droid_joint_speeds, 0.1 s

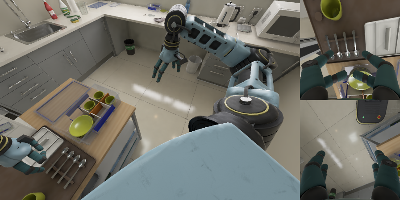R joints 62 75 -45 118 -88 109 130, 399 -331 231, 0 0 -100, 0 100 0, 112, tips 19 -66 131, 19 66 131, -19 66 131, -19 -66 131. L joints 67 75 -70 124 -94 95 68, 374 297 133, -8 3 -100, 93 35 -6, 65, tips 18 35 131, 19 -46 131, -19 -13 105, -19 14 106. Torso joints 711. Base. Camera 112 -39 579, 46 -31 -83, -55 -83 0

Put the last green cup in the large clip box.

[0.00, 0.00, 0.00, 0.00, 0.00, 0.00, 0.00, 0.00, 0.000, 0.000, 0.000, 0.000, 0.000, 0.000, 0.000, 0.000, 0.000, 0.000, 0.000, 0.000, -0.16, 0.49, -0.03, 0.13, 0.07, -0.16, 0.63, 0.42, 0.000, 0.000, 0.000, 0.000, 0.000, 0.000, 0.000, 0.000, 0.000, 0.000, 0.000, 0.000, 0.000, 0.000, 0.000, 0.00]
